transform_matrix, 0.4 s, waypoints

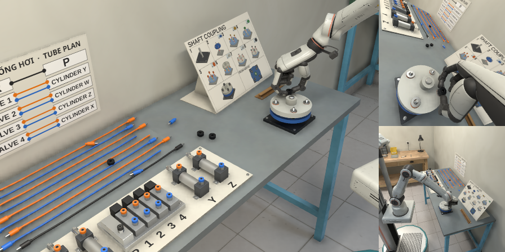R 616 51 79, 0 0 -100, 56 83 0, 4, tips 14 47 155, 37 81 156, 9 63 99, -14 59 88, -31 59 79. Base. Camera -411 1036 880, 73 -39 -56, -50 -87 -4
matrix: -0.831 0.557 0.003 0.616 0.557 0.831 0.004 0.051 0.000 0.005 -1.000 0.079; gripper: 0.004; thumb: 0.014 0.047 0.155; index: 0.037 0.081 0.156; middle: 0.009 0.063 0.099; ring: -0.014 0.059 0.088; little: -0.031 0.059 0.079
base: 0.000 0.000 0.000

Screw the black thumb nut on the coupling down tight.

matrix: -0.830 0.557 0.002 0.616 0.557 0.830 0.003 0.051 0.000 0.004 -1.000 0.078; gripper: 0.000; thumb: 0.027 0.051 0.152; index: 0.027 0.078 0.153; ring: -0.014 0.059 0.087; little: -0.030 0.059 0.078
